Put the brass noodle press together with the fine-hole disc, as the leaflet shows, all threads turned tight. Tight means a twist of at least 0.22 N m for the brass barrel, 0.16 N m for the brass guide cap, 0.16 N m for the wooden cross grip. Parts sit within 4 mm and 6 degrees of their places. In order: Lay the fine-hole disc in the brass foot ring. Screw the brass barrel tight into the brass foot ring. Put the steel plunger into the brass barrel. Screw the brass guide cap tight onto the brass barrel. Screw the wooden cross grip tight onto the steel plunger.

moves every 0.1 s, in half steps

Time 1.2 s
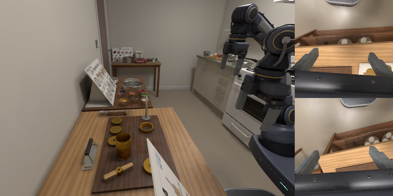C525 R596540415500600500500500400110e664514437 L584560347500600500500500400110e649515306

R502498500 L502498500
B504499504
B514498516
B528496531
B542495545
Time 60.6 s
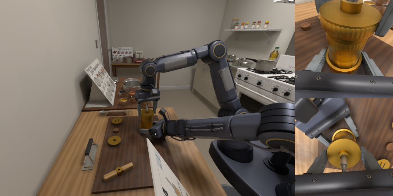C525 R501594403500600500404500471070e576519420 L499614404431543558565500576073e579546317

R502498499500606500500
R502498499500606500500
R502498499500602500500
R502498499500598500500
R502498499500580500500
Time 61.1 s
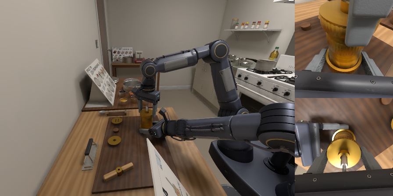C525 R501594403500600500415500553070e576518417 L499614404431543558565500576073e579546317

R502498499500558500510
R502498499500532500508
hold
hold
hold
hold
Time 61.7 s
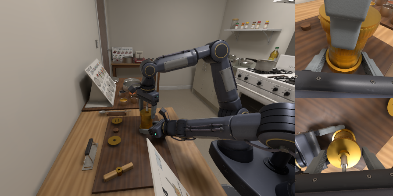C525 R501594403500600500432500574078e576518416 L499614404431543558565500576073e579546317

R502498499500496500500
R502498499500476500500
R502498499500452500500
R502498499500426500500
R502498499500408500500
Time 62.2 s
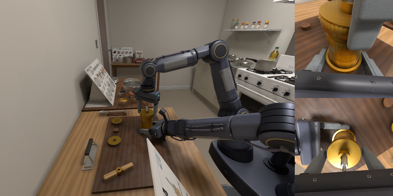C525 R501594402500600500409500541078e576518417 L499614404431543558565500576073e579546317

R502498501500396500500
R502498499500392500500
R502498499500392500500
R502498499500392500500e497506516
R504498501500394500500
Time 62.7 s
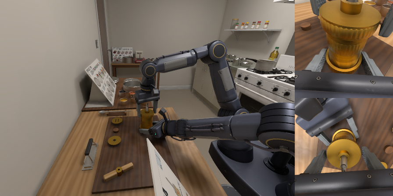C525 R501594403500600500415500447078e575519420 L499614404431543558565500576073e579546317

R504498499500392500500
R502498499500392500500
R502498499500392500500
R502498499500392500500
R502498499500392500500
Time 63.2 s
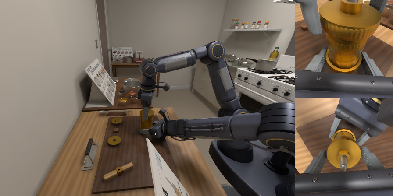C525 R501594403500600500497500400078e575520423 L499614404431543558565500576073e579546317

R502498499500394500500
R502498499500392500500
R502498499500392500500
R502498499500392500500
R502498499500392500500
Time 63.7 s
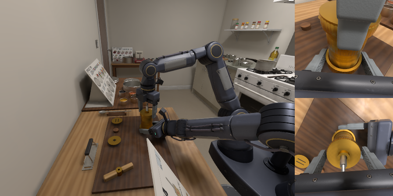C525 R501594403500600500582500442078e575520425 L499614404431543558565500576073e579546317

R502498501500392500500
R502498499500392500500
R502498499500390500500
R502496499500394500500
R502496499499392502500
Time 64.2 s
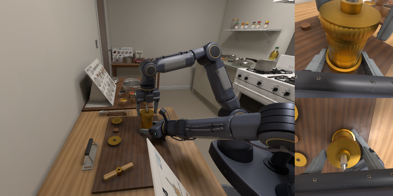C525 R501594403501600500596499527078e574522427 L499614404431543558564500576073e579546317

R502498499499392502500
R502498499500394500500e494510515
R502498499500396500500
R502498501500402500495
R502498499500422500500
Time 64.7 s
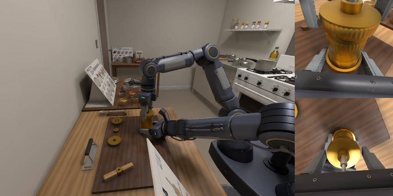C525 R501594403500600500534500594078e573523430 L499614404431543558565500576073e579546317

R502498499500442500500
R502498499500470500500
R502498499500490500495
hold
R502498499499500502495
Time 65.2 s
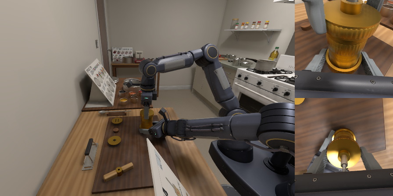C525 R501594403501600500508500600070e573524431 L499614404431543558565500576073e579546317

hold
hold
R502498499500524500500
R502498499500550500500
R502500499500574500500
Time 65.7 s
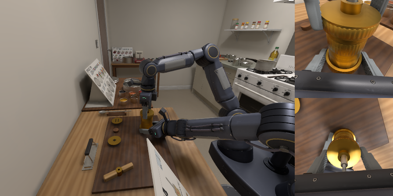C525 R501594403500600500531500595070e573523430 L499614404431543558564500576073e579546317

R502500499500590500500
R502500499500602500500
R502500499500606500500
R502500499500604500500
R502500499500604500500
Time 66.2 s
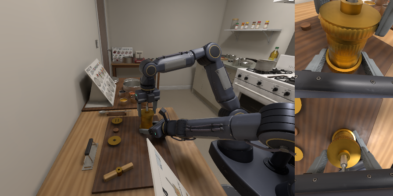C525 R501594402500600500595500532070e574522428 L499614404431543558565500576073e579546317

R502500499500606500500
R502500499500608500500
R502500499500606500500
R502500499500604500500
R502500499500606500500
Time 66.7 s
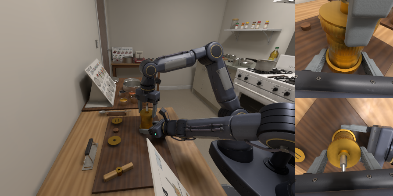C525 R501594402500600500579500439070e575521425 L499614404431543558565500576073e579546317

R502500499500608500500
R502500499500606500500
R502500499500606500500
R502500499500606500500
R502500499500608500500
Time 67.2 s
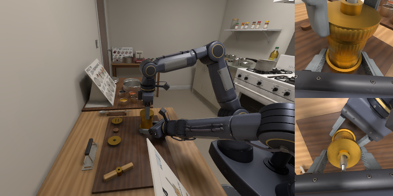C525 R501594403500600500494500400070e575520423 L499614404431543558565500576073e579546317

R502500499500606500500
R502500499500608500500
R502500499500606500500e497500497
R502500499500608500500
R502500499500606500500
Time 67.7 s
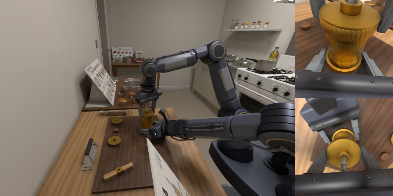C525 R501594403500600500414500449070e575519421 L499614404431543558565500576073e579546317

R502500499500608500500
R502500499500608500500
R502500499500606500500
R502500499500604500500
R502500499500598500500
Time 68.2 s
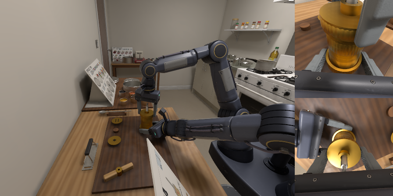C525 R501594402500600500405500531070e576518418 L499614404432543559565500576074e578547316

R502500501500580500500
R504498501500560500504
R502498499500542500504
R502498499502526501500
hold
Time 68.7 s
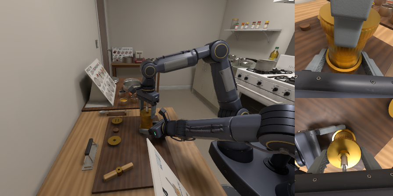C525 R501594402500600500431500572070e576518417 L499614404432543559566500575074e578547316

R502498501500506500500
hold
hold
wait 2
R502498499500502500516
hold
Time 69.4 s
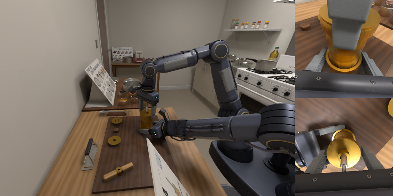C525 R501594403500600500432500573083e576518417 L499614404431543559565500576074e579546316

R502498499500502500500
hold
R502488499
R502468499
R498456499500494500500
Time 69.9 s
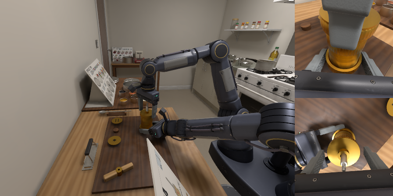C525 R500591403500600500432500574085e576518417 L499614404431543558565500576074e579546317

R492460500500486500500
R484474497500476500497
R477482493500464500500
R468488480500448500500
R463492464500430500500
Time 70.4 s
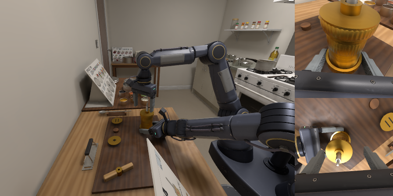C525 R496585402500600500418500557085e572519415 L499614404431543558564500576074e579546317

R461500447500418500500
R465508435500414500495
R469514426499414502500
R473518421499412502496
R476520418500414500500
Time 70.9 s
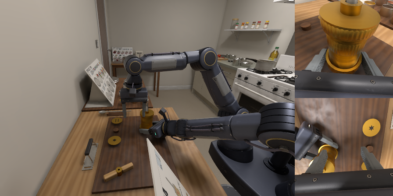C525 R485587384500600500402500478073e561526408 L499614404431543558564500576074e579546317

R477524414500412500497e453536469
R480528413499412502494
R483530416499414502500
R485530414500414500500
R486532413500414500500
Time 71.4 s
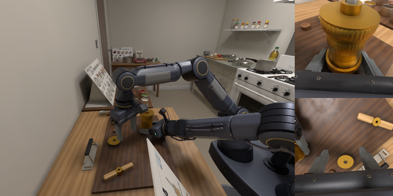C525 R480595362500600500448501415067e549535398 L499614404431543558564500576074e579546317

R487534415500414500494
R488534421500414500500
R490536428498414501497
R494538436498414501500
R496532451500424500500
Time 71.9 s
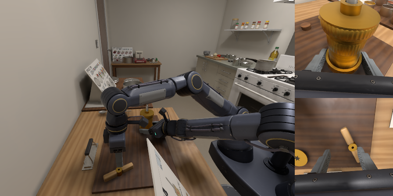C525 R476605342500600500525500403059e542547385 L499614404431543558564500576074e579546317

R499526468500440500500
R500514485499462502500
R501506496499482502500
R502500499500496500497
R502498499500500500500
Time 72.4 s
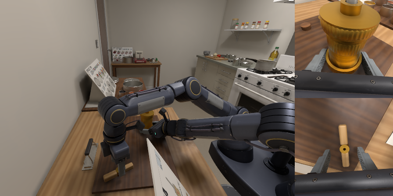C525 R476609338500600500553500415059e540551382 L499614404431543558564500576074e579546317

hold
hold
hold
hold
hold
R504514499500502500495
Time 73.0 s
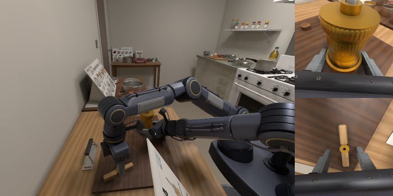C525 R476609337500600500553500415056e540551382 L499614404431543558565500576074e579546317

R506528500500504500500
R506532500500506500495
R504526499
R504516499500502500495
R502506499
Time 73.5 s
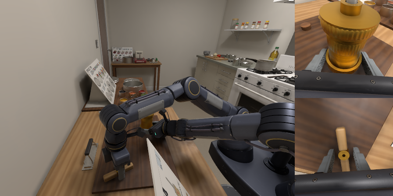C525 R476616337500600500551500414040e540551384 L499614404431543558564500576074e579546317

R502500499500500500495
hold
R504498501502500501495
hold
R502498499500500500495
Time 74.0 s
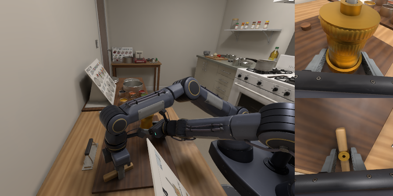C525 R476616338500600501550500414031e540551383 L499614404431543558565500576074e579546317

hold
R502486499500502500495 L502498499500500500521
R504464501499506502500
R507438510499512502495
R513414527500520500500
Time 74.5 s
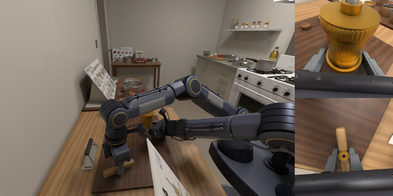C525 R477609338500600500546500411022e541549384 L499614404431543558564500576086e579546317

R519406543500526500500
R525406557500530500500
R531412572500534500500e529450552
R535418581500534500500
R535426587500534500500 L500486500505500506500
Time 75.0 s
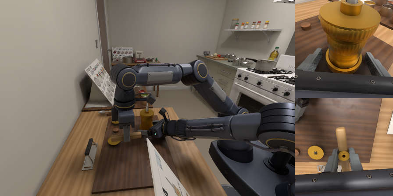C525 R483586355500600500520500402022e550535396 L499615404431543558565500576095e579546317

R538432590502534499500 L500464500509500511500
R540438593502536499500 L500442500516500517500
R541444595500538500500 L499422502522500525500
R540452597500538500500 L499412502525500528500e483528451
R541460604501540498500 L500408500525500530500
